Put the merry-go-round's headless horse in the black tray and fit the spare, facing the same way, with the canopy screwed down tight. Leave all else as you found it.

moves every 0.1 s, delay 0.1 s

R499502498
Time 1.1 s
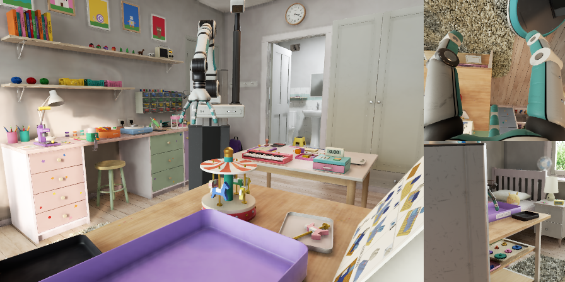C509 R486525567500600500600500504158t500410647i585472647m553573647r447573647l415472647e490402645

B502502499
B505507495
B509514489
B513521484
B517528478
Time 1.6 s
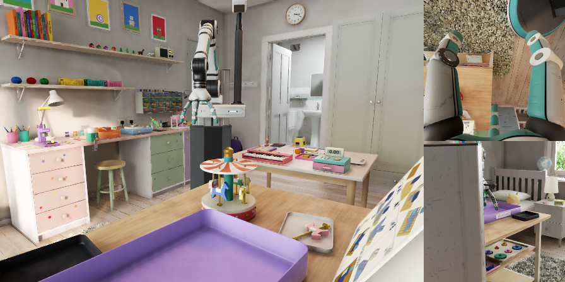C509 R488525565500600499600500502158t500410647i585472647m553573647r447573647l415472647e492402643

B522533472
B525537467
B529542464
B532547460
R500501499 B535551457
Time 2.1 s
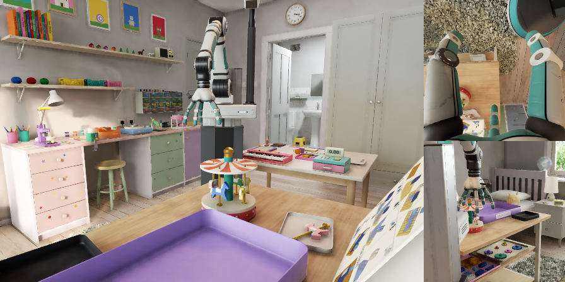C509 R492525553500600499600500490158t500410647i585472647m553573647r447573647l415472647e505402632

B537554454
B538557452
B540558451
B541559450
B541559450
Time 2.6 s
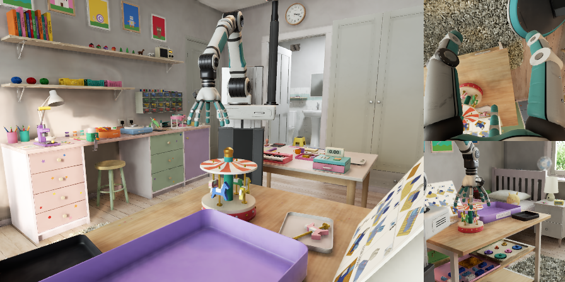C509 R498525535500600499596500473158t500410647i585472647m553573647r447573647l415472647e523402611

B540559450
B539557451
B538555453
B536553456
B533549459
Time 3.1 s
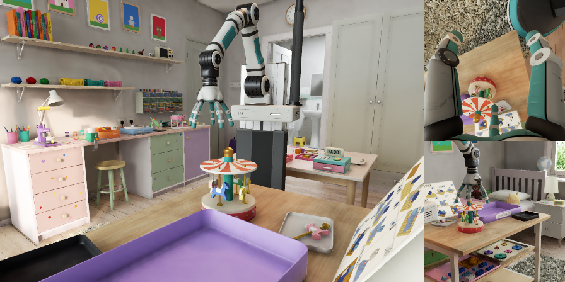C509 R499525515500600500590500456158t500410647i585472647m553573647r447573647l415472647e538402585

B530545462
B528539464
B527534467
B522529475
B516524482
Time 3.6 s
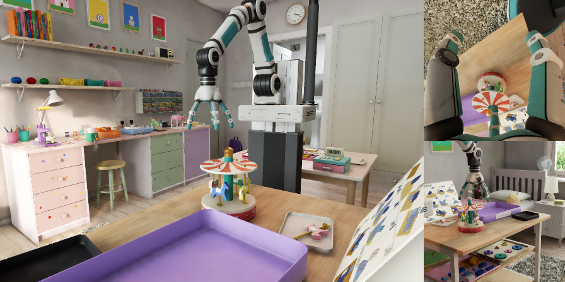C509 R497525502500600500583500444158t500410647i585472647m553573647r447573647l415472647e546403562

B509517488
B504510493
hold
hold
hold
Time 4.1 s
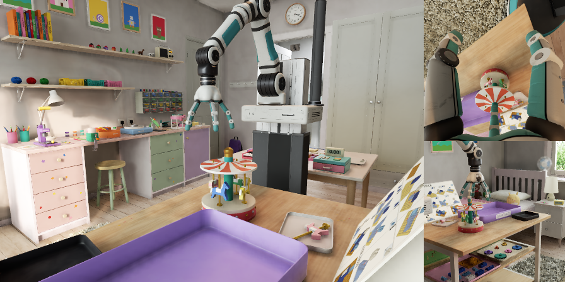C509 R497525497500600500581500442158t500410647i585472647m553573647r447573647l415472647e548402555

hold
hold
hold
hold
R501502492500504500500t500501500i499500500l501500500
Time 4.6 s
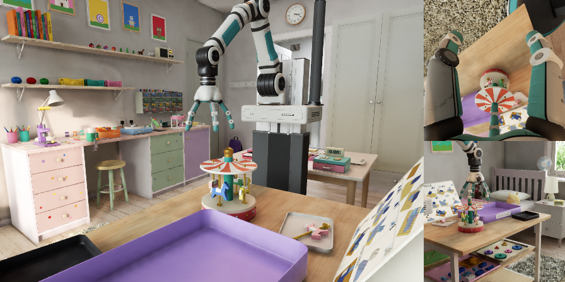C509 R497525497500600500581500442158t500410647i585472647m553573647r447573647l415472647e548403555

R504503484500508500500t500504500i496501500m498497500r502497500l504501500
R507504476500512500500t500507500i493502500m496494500r504494500l507502500
R509504471500515500500t500509500i491503500m494492500r506492500l509503500
R510504468500517500500t500510500i491503500m494492500r506492500l509503500
R511504467500517499500t500508500i490503500m494492500r506492500l510503500
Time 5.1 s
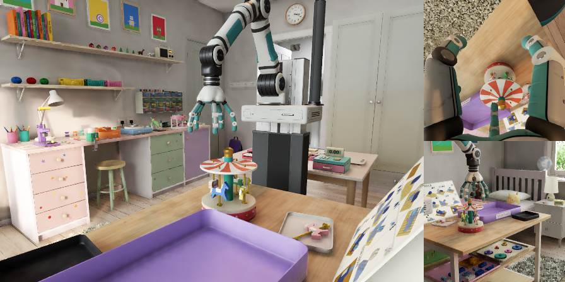C509 R501526487499600500568501427145t500419647i576475647m547565647r453565647l424475647e547405550

R511504467500517499500t500506500i490503500m494491500r506491500l510503500
R510504467500517500500t500505500i490504500m494491500r506491500l510504500
R510504467500517500500t500506500i490504500m494491500r506491500l510504500
R511504467499517499500t500507500i490504500m494491500r506491500l510504500
R510504467499517499500t500508500i489503500m493491500r507491500l510503500
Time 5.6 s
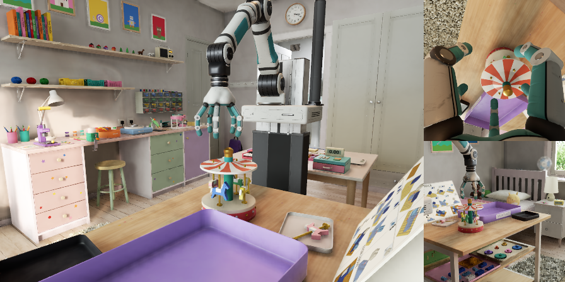C509 R508527469500600501541501409116t500430647i561480647m538552647r462552647l439480647e547410540

R510504468500517500500t500508500i489503500m493491500r507491500l511503500
R510504468500517500500t500508500i489503500m493491500r507491500l511503500
R509504470499516500500t500509500i489504500m493491500r507491500l511504500
R506503476499512500500t500508500i489504500m493491500r507491500l511504500
R504502484500511500500t500509500i489504500m493491500r507491500l511504500
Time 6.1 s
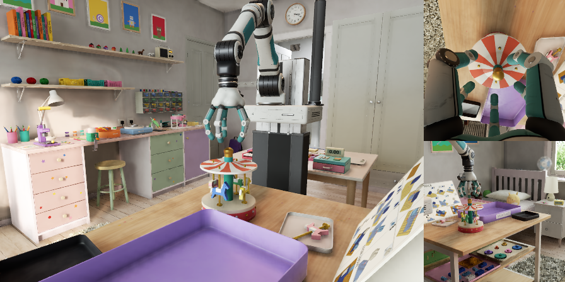C509 R514529453500600500512500401085t500444647i545485647m528538647r472538647l455485647e548416530

R501502491500524499500t500510500i489504500m493490500r507490500l511503500
R499501496500540499500t500511500m493491500r507491500l511503500
R498501499500548500500t500511499i494502499m497495499r503495499l506502499
R498502500500550500500t500511499i495501499m498496499r502496499l504502499
R499502500500550500500t500511500
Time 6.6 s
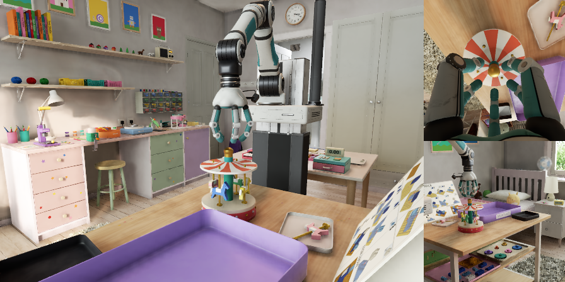C509 R515529450500600500452500412054t500460647i532490647m519527647r481527647l469490647e548418527

R498501499500550500500t500503499i493502498m496494498r504494498l507502498
R498501499500550500500t500512495i479507491m487483491r513483491l521506491
R498502499500550500500t500502501i501500501m500501501r500501501l500500501
R499502499500550500500t500505499i496501499m497497499r503497499l504501499
R499501499500550500500t500497502i511496504m506509504r494509504l489497504
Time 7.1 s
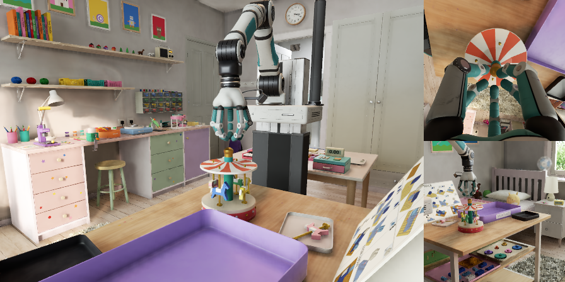C509 R515529450500600500401500486033t500471645i521493644m513518644r487518644l479493644e548418527

R498501499500550500500t500498501i507498502
R498501499500550500500l493498502
R498501499500550500500
R498501499500550500500
R498502499500550500500
